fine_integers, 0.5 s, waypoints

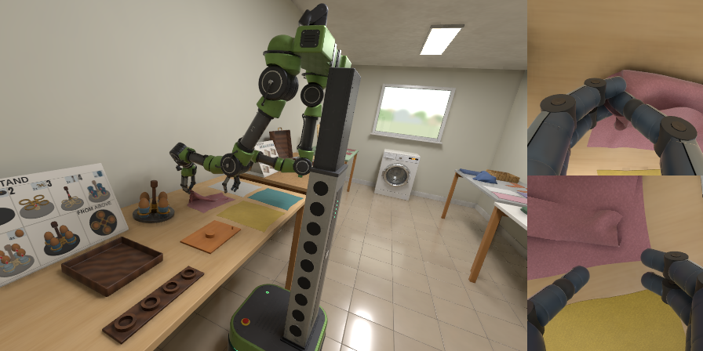R 449 -68 892, 12 -1 -99, -19 -98 -1, 45, tips 0 -32 146, 12 30 147, -12 31 147. L 591 127 898, 0 0 -100, -3 -100 0, 0, tips 0 2 145, 12 1 146, -12 -5 147. Base. Camera -323 1123 1381, 41 -87 -26, -89 -45 11
44874,-6768,89179,31189,-3066,1960,4501,0,-3161,14556,1152,3047,14683,-1151,3053,14680,59132,12735,89811,-31394,451,-65,0,0,229,14520,1152,64,14639,-1151,-511,14673,0,0,0

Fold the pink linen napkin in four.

44873,-6766,89176,31181,-3064,1951,4510,0,-3199,14557,1151,3016,14681,-1152,3016,14679,60227,12623,89522,-31401,451,-68,0,0,-2136,13047,1152,1889,13629,-1151,1469,13655,3,-14,0
